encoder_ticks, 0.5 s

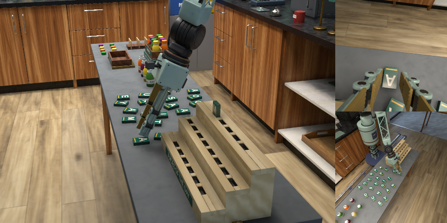R joints 30 55 105 -75 -13 48, 833 -386 61, 44 -1 -90, -3 -100 0, 40. Torso joints 226. Camera 1034 858 642, -20 -90 -39, -97 23 -2
2393,2672,3248,1200,1903,2596,40,226

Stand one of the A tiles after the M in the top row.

2393,2694,3242,1266,1897,2528,50,226
